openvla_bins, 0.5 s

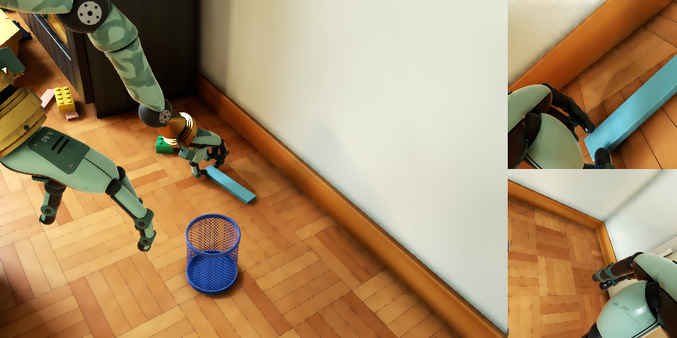R -152 54 437, -9 76 65, 98 17 -6, 81, tips 13 -10 103, 18 89 104, 3 90 105. L -88 5 921, 1 80 61, -70 44 -56, 12, tips 15 -21 91, 15 -54 92, 5 -38 54. Camera 606, 8 -76 -64

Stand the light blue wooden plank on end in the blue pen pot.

128 128 128 128 128 128 255 128 128 128 128 128 128 128 128 128 134 96 91 143 145 160 0 128 128 128 128 128 128 128 128 128
